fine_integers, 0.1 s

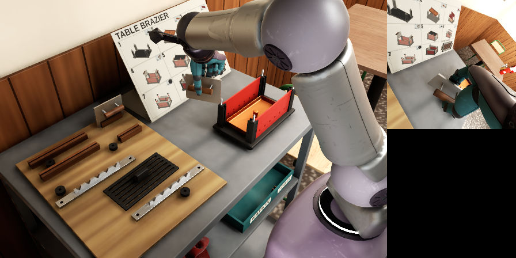R 524 -53 206, 0 1 -100, 46 -89 0, 35, tips 15 21 124, 24 70 125, 6 70 125, -10 43 56, -22 42 51. Base. Camera -28 526 738, 54 -53 -65, -71 -71 0
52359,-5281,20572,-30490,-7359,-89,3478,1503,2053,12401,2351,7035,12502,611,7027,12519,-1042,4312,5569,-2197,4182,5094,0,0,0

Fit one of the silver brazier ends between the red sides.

49212,-8151,20522,-31142,-3862,-81,2006,1621,3721,12031,2273,6358,12346,549,6075,12224,-1065,4346,5549,-2155,4178,5089,0,2,0
